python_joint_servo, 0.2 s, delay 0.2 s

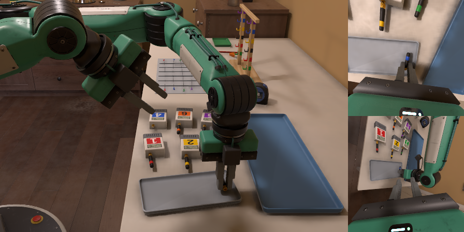R joints 91 -14 -70 57 -89 62 -105, 614 344 236, 8 71 -70, 8 70 71, 26. L joints 96 54 -105 72 96 -82 -14, 678 478 28, -1 0 -100, 52 85 0, 9. Torso joints 512. Camera 1109 35 506, -72 52 -46, 58 81 0
right.servo_j([1.582, -0.249, -1.229, 0.999, -1.561, 1.089, -1.826])
right.gripper.move(0.026)
left.servo_j([1.670, 0.945, -1.824, 1.258, 1.676, -1.431, -0.248])
left.gripper.move(0.009)
torso.move(0.512)

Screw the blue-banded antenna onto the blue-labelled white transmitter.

right.servo_j([1.582, -0.249, -1.229, 0.998, -1.561, 1.089, -1.828])
left.servo_j([1.790, 0.889, -1.839, 1.202, 1.748, -1.673, 0.086])
left.gripper.move(0.000)
